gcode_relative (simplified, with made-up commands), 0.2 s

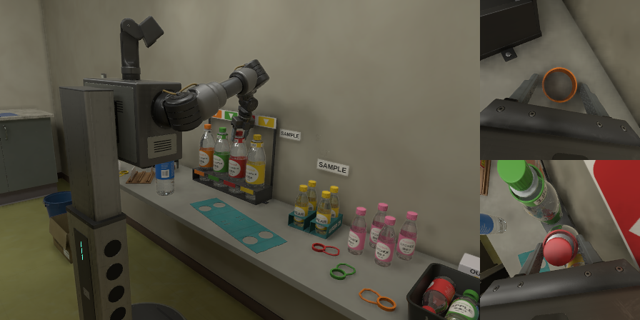R 658 10 298, 12 36 -93, 95 -33 0, 62. L 653 582 20, 41 44 -80, 73 -68 0, 80. Base. Camera -578 -1040 629, 74 62 -27, 65 -76 4

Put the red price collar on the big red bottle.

T1 G91 G1 X0.3 Y-0.2 Z0.0 A0.0 B0.0 C0.0 S60.7
T2 G91 G1 X0.0 Y0.2 Z-0.3
